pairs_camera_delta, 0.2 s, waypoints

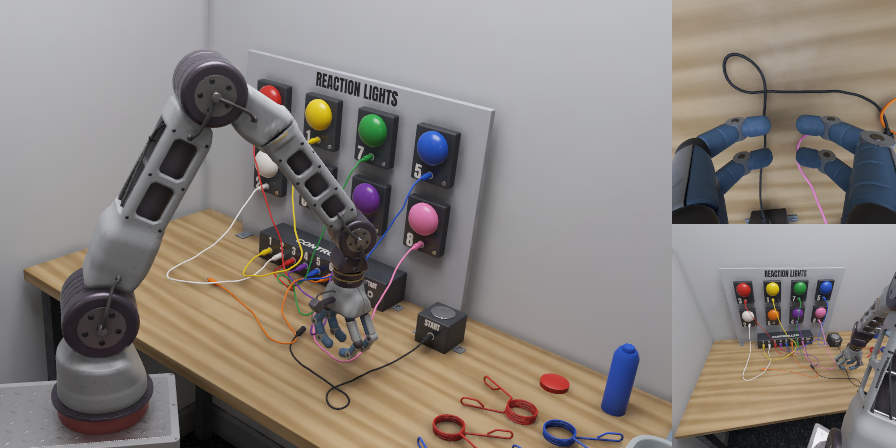R 12 245 1553, -7 92 39, -70 -32 64, 22, tips 19 -19 130, 18 19 131, -18 19 131, -18 -20 131. Base. Camera 893, 8 -92 -39

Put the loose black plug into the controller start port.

position x=-47 y=-13 z=+25 rotation rx=-0.1 ry=+1.4 rz=+0.6 grip=-1 thumb thumb_x=+0 thumb_y=+0 thumb_z=+0 index index_x=+0 index_y=+0 index_z=+0 middle middle_x=+0 middle_y=+0 middle_z=+0 ring ring_x=+0 ring_y=+0 ring_z=+0 | base forward=+0 left=+0 turn_left=+0.0
